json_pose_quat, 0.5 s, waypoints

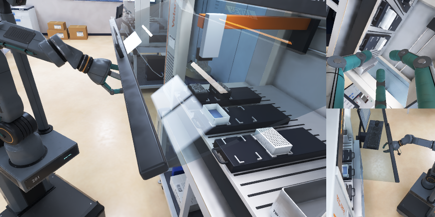R 527 225 239, 61 61 -51, 36 36 86, 36, tips 0 -26 147, 22 13 146, -23 13 147. Camera 952 -298 562, -40 75 -53, 86 50 6
{"arm": {"position": [0.527, 0.225, 0.239], "rotation": [0.189, 0.334, 0.802, 0.459], "gripper": 0.036, "thumb": [0.000, -0.026, 0.147], "index": [0.022, 0.013, 0.146], "middle": [-0.023, 0.013, 0.147]}}

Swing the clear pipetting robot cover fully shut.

{"arm": {"position": [0.472, 0.150, 0.381], "rotation": [0.207, 0.323, 0.778, 0.499], "thumb": [0.000, -0.026, 0.146], "index": [0.023, 0.014, 0.147], "middle": [-0.023, 0.014, 0.147]}}
